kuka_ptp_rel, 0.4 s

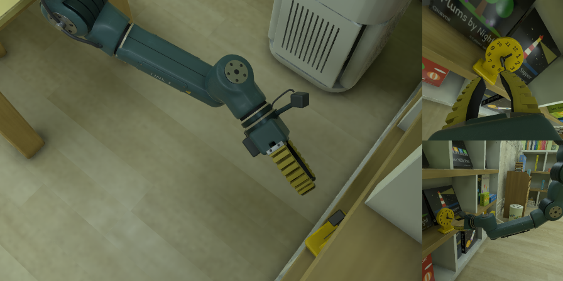R joints -19 -6 2 73 -88 -29 40, 489 45 85, 92 -20 -33, 16 -56 81, 33. Torso joints 28. Base. Camera 515 -250 867, -25 30 -92, 78 63 0

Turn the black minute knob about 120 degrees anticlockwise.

PTP_REL {A1 8.09, A2 11.05, A3 -8.45, A4 -10.66, A5 -43.32, A6 -6.83, A7 39.36}
GRIP(32.3)
